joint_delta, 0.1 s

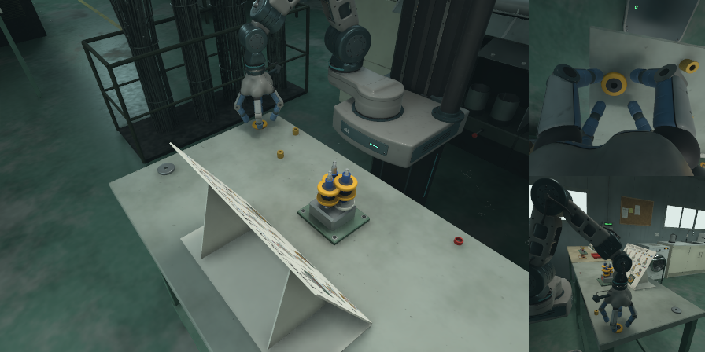R joints 96 -79 11 126 -1 42 -71, 334 -257 887, 0 1 -100, 59 81 1, 67, tips 0 -43 157, 43 0 157, 0 43 157, -44 0 158. Torso joints 575. Base. Camera 894 598 1503, -41 -64 -65, -80 59 -6

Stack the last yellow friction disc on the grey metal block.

R501500506505504486498501t500499500i501500500m500500500r500500500 B500500500
